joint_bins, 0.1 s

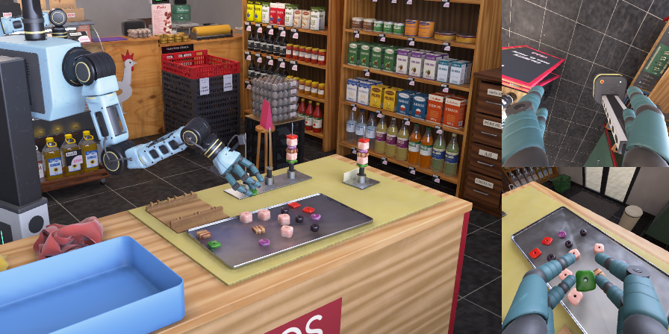R joints 1 9 85 109 13 -71 75, 159 -743 140, 27 -71 -65, -93 -36 0, 26, tips 19 -21 131, 19 21 131, -19 22 132, -19 -22 132. L joints 123 75 -111 111 102 -98 126, 419 341 303, 0 0 -100, 0 -100 0, 112, tips 19 66 131, 19 -66 131, -19 -66 131, -19 66 131. Torso joints 822. Base. Camera -1122 -1576 751, 79 52 -34, 55 -84 0

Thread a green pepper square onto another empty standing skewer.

140 126 114 131 103 125 144 59 128 128 128 128 128 128 128 128 128 128 129 128 128 128 128 128 128 128 128 255 128 128 128 128 128 128 128 128 128 128 128 128 128 128 128 128
